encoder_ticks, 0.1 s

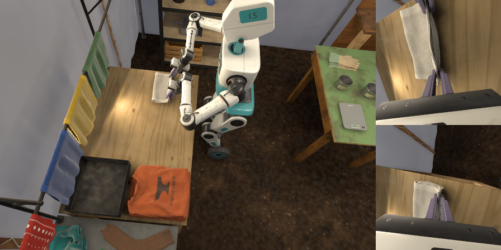R joints 75 29 -93 118 48 -87 0, 454 -74 834, 43 1 -90, -90 -2 -43, 10. L joints 68 35 -86 122 -136 90 -3, 449 108 834, 44 1 -90, -90 -2 -44, 14. Torso joints 336. Base. Camera 310 1064 2304, -1 -46 -89, -99 -9 6
2906,2382,987,3393,2596,1063,2046,10,2820,2450,1073,3437,505,3077,2009,14,336,0,0,2048

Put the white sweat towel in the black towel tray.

2919,2390,1004,3408,2608,1055,2046,8,2837,2448,1086,3440,516,3090,2004,11,336,0,0,2048
